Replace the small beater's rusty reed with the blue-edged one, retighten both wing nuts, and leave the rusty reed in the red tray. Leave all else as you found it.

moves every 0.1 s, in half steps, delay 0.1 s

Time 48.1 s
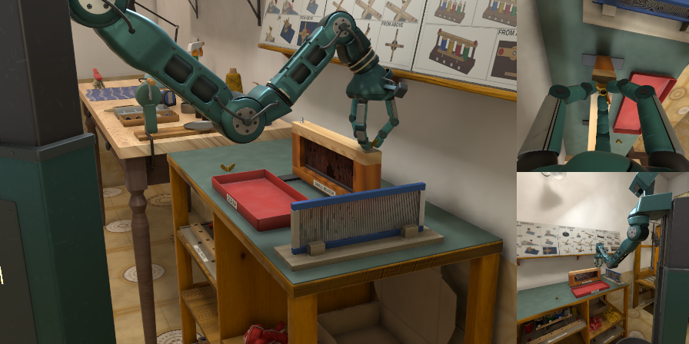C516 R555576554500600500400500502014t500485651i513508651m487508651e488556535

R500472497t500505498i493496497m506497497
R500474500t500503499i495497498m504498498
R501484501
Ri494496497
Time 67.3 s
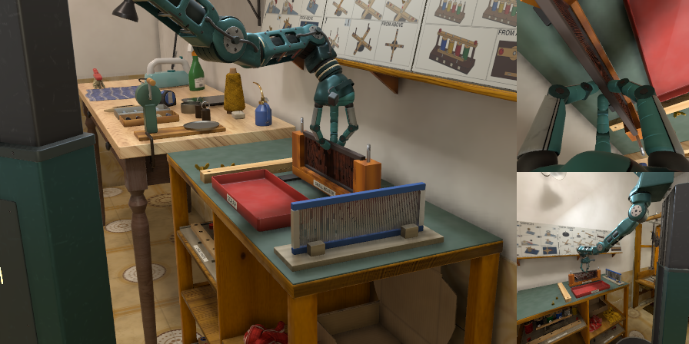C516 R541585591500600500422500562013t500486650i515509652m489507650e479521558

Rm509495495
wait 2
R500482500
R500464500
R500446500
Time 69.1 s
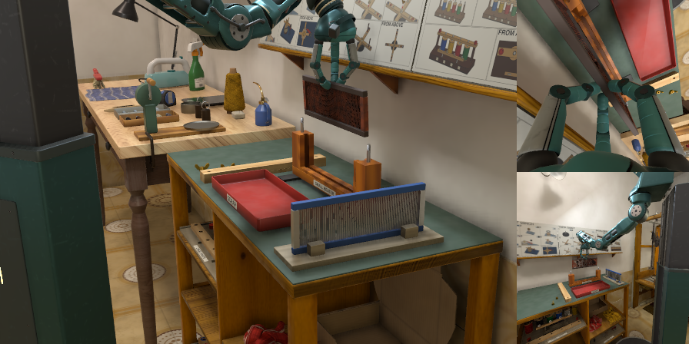C516 R541550591500600500422500562012t500487650i515509652m490506650e481518560

R434528487506500483500
R420532484508500479500
R413538482508500476500
R419538482510502478500
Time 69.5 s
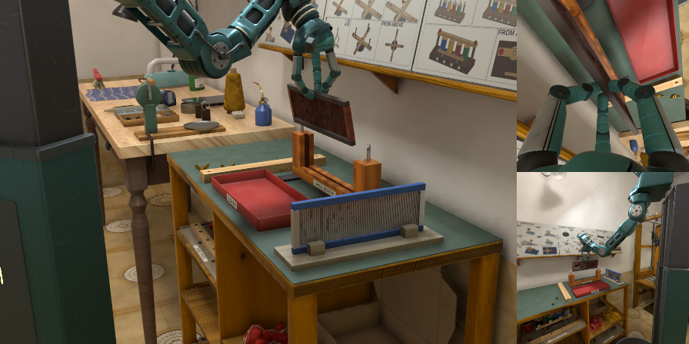C516 R527556589514599506422507562012t500487649i515509652m490506650e464535553

R433534486508502482500
R447530489505500485500
R450540489505500487500
R450556489505500487500
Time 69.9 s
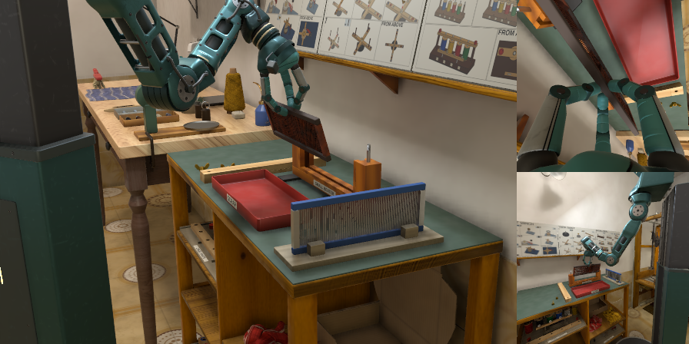C516 R514564586528595511424515563011t500487649i515509652m490506650e450546543

R457568491503500489500
R468574494503500492500
R480564496
R489546497
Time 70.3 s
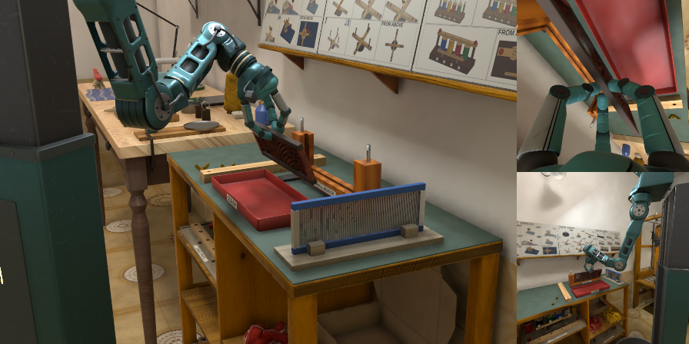C516 R505579584534593513425519564011t500487649i515509652m490506650e441550533

R494522500
hold
hold
hold
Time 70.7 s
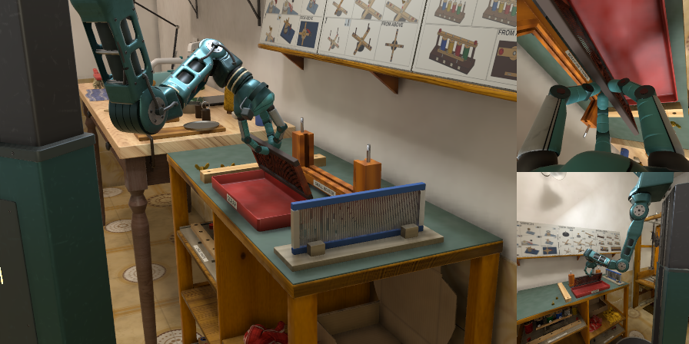C516 R505583584534593513425518564011t500487649i515509652m490506650e440551532

R501498499501500499500
hold
R499508499
R500524500500502500500
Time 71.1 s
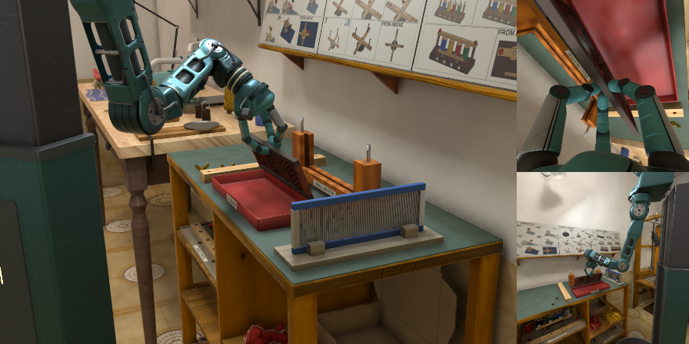C516 R505584584535593514425518564011t500487649i515509652m490506650e440551532

R501534499
R504534499500502500500
R499530499
R492522497
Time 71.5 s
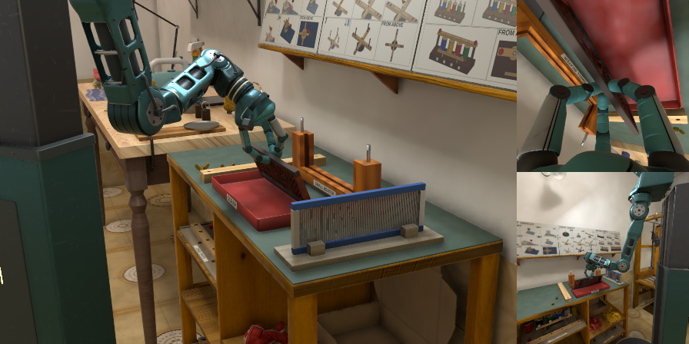C516 R505591584535593513426518565011t500487649i515509652m490506650e440551531

R486518494
R481514491
R479518492t500501499i489494494m504498497
R480516493t500490502i500500498m494504501
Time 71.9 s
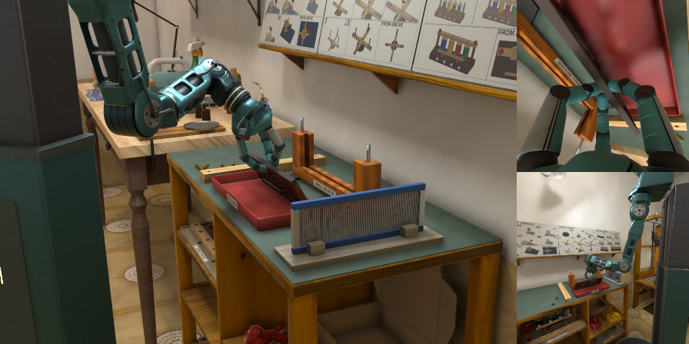C516 R502595583535593514426518565010t500488649i516509653m491505649e437552528

R485516495t500478504i512507500m481511504
R489516497499500501500t500476504i516509500m477513504
R493516498t500483502i517510500m480512503
R496516498498500504500i512507499m490506500
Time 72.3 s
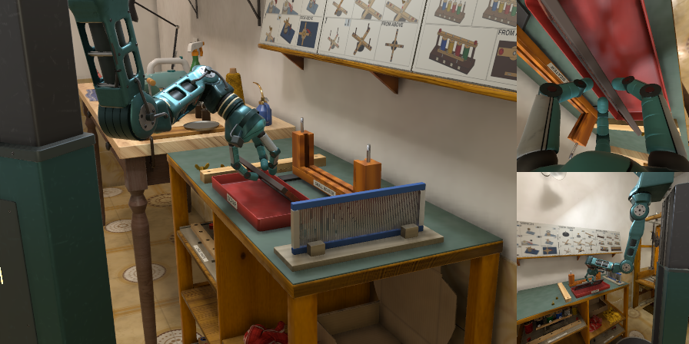C516 R499598582535593513426518565047t500467653i528516653m474515652e436552527

R496518498i507504499m496502500
R496518498498500504500
R494520497498500504500i499499500
R493522498498500504500i496498500
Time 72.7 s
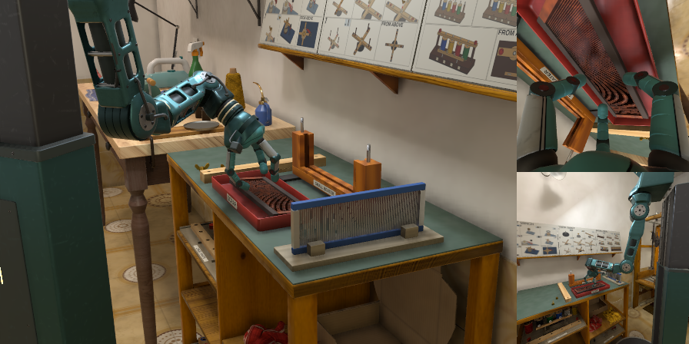C516 R498602581532594512426517565062t500463653i537522652m467519652e436552527

R492522497498500504500i495497500
R493518498498500504500
R490512495
R485506492
